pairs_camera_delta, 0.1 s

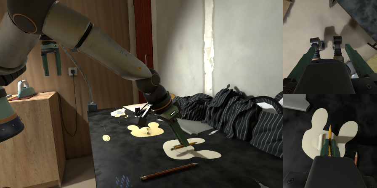R 130 148 544, 50 80 33, 40 12 -91, 5. L -435 -102 862, 5 99 16, 90 2 -44, 80. Camera 266, -5 -99 -16

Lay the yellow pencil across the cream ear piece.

R: position x=+0 y=+3 z=+0 grip=-5 | L: position x=+0 y=+0 z=+0
